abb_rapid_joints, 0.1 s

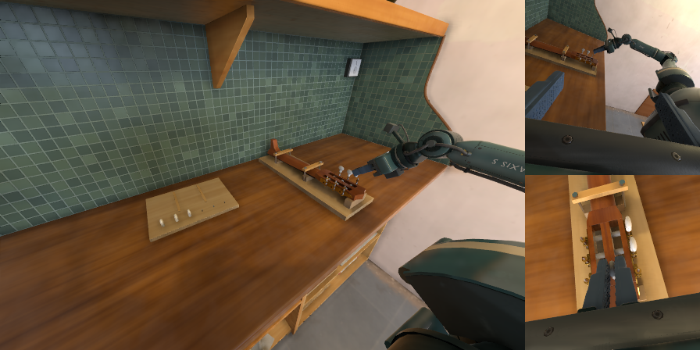R joints 76 109 -76 106 -74 45 -16, 417 -540 135, 71 10 -69, 15 -99 0, 8. L joints 53 46 0 116 -51 79 -7, 347 164 381, 3 -99 -13, -98 -5 19, 110. Torso joints 422. Base. Head -26 32. Camera 110 -39 430, 76 -37 -53, -44 -90 0
T_ROB_R: MoveAbsJ [75.8,109.1,-75.7,105.9,-74.0,44.6,-16.2], vmax, fine, tool0;
T_ROB_R: g_MoveTo 7.8;
T_ROB_L: MoveAbsJ [52.5,45.5,0.0,115.7,-51.3,78.7,-6.8], vmax, fine, tool0;
T_ROB_L: g_MoveTo 110.0;
Set_torso [422.4];
Set_base [0.0,0.0,0.0];
Set_head [-26.0,32.0];

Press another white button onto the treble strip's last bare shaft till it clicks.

T_ROB_R: MoveAbsJ [75.8,109.2,-75.9,105.5,-73.7,44.7,-16.8], vmax, fine, tool0;
T_ROB_R: g_MoveTo 0.0;
